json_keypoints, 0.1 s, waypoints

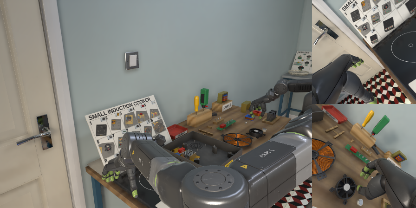R 471 -468 112, 1 -1 -100, 100 9 1, 24, tips 15 27 124, 23 67 125, 7 66 125, -10 41 66, -21 39 59. L 448 475 134, 1 0 -100, -100 -1 -1, 96, tips 15 12 123, 21 -106 124, 4 -106 125, -13 -107 122, -28 -104 102. Base. Camera -108 804 627, 72 -61 -32, -65 -76 -2
{"right": {"points": [470.5, -467.5, 231.8, 449.1, -470.2, 111.7, 493.3, -466.3, 111.9], "thumb": [15.4, 26.9, 124.1], "index": [23.4, 66.6, 125.4], "middle": [6.6, 66.1, 125.1], "ring": [-9.8, 40.8, 66.3], "little": [-21.0, 39.3, 59.3]}, "left": {"points": [447.3, 475.9, 253.6, 390.4, 474.8, 133.1, 506.4, 475.9, 134.1], "thumb": [15.0, 12.0, 123.1], "index": [21.1, -105.7, 124.2], "middle": [4.0, -106.2, 125.3], "ring": [-12.5, -106.9, 121.5], "little": [-28.1, -104.4, 102.2]}, "base": [0.0, 0.0, 0.000]}

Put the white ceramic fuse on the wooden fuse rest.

{"right": {"points": [474.8, -474.3, 225.7, 453.2, -476.2, 105.6, 497.0, -472.3, 105.7], "thumb": [15.2, 27.0, 124.1], "middle": [6.6, 66.2, 125.1], "ring": [-9.8, 40.7, 65.8], "little": [-20.8, 39.3, 59.4]}, "left": {"points": [453.0, 468.4, 254.9, 394.9, 468.4, 135.0, 510.9, 468.4, 134.8]}, "base": [37.0, -60.6, 0.027]}
